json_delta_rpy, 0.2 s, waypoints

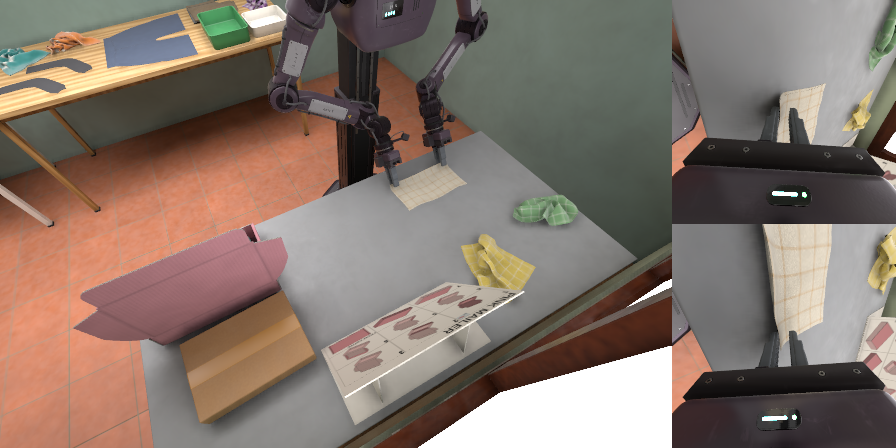R 322 -83 23, 62 1 -78, 78 1 62, 14. L 322 132 23, 62 0 -79, 79 0 62, 14. Base. Camera 924 -589 885, -52 22 -83, 45 89 -4

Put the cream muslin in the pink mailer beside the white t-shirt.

{"right": {"position": {"x": -1.6, "y": -0.1, "z": 0.4}, "rotation": {"roll": 0.0, "pitch": 0.1, "yaw": 0.0}}, "left": {"position": {"x": -0.6, "y": -0.6, "z": 0.6}, "rotation": {"roll": 0.0, "pitch": 0.1, "yaw": 0.0}}, "base": {"forward": 0.0, "left": 0.1, "turn_left": 0.0}}
